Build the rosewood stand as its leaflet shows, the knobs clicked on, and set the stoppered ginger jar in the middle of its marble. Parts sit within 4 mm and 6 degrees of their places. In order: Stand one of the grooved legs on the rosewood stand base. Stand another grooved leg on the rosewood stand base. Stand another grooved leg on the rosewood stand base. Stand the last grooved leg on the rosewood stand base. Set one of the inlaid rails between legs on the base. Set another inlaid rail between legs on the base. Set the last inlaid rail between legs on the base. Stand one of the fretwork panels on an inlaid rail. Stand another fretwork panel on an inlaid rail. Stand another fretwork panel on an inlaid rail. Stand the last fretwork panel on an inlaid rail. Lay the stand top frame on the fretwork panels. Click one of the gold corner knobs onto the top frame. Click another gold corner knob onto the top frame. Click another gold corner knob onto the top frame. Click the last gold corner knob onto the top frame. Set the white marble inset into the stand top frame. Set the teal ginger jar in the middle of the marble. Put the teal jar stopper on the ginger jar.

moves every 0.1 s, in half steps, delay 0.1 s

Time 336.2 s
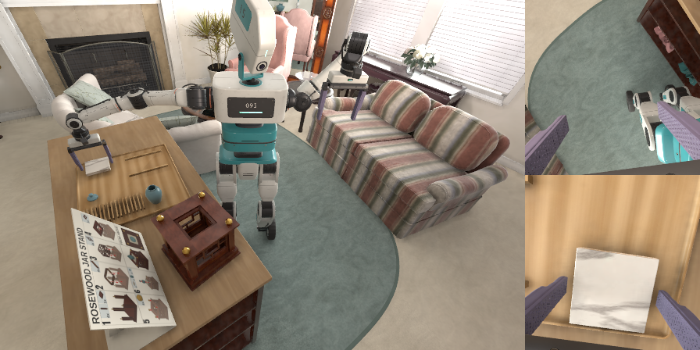C542 R293722500500600500413500450128e359638532 L579615464500600500400500492128e605567532

hold
R500500500498500501460
R500500500498500501490
R500500500500500500490
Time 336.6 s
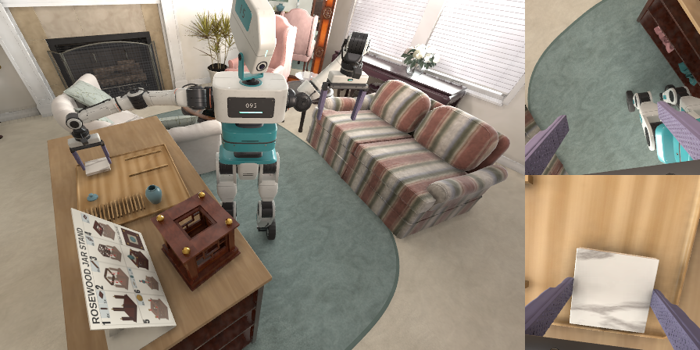C542 R293722500500600500413500450109e359638532 L579615464500600500400500492128e605567532

R500500500500500500490
hold
hold
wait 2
R519474485500494500500
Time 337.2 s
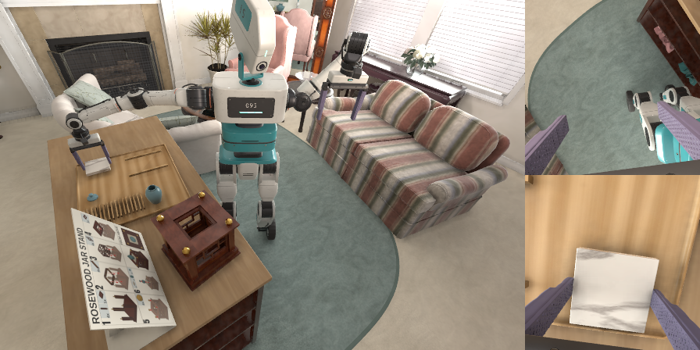C542 R293722500500600500413500450109e359638532 L579615464500600500400500492128e605567532

R542450469500486500500
R562446454498480501500
R574454443497476499500
R579462439499474498500e506498520
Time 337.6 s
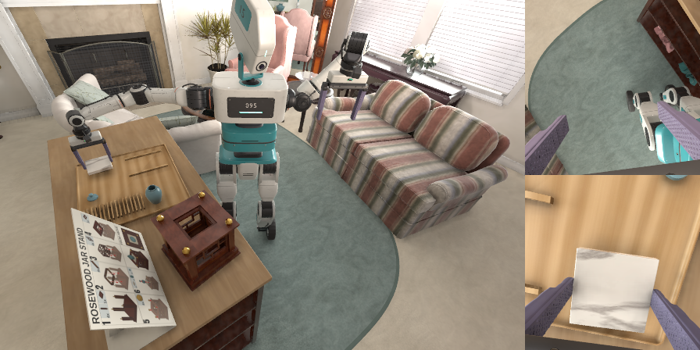C542 R301714495499600500419499442109e361635540 L579615464500600500400500492128e605567532

R580466438501474497500e505504509
R581466440499474498500e503500505
R580466438499474498500
R581466440499474498500
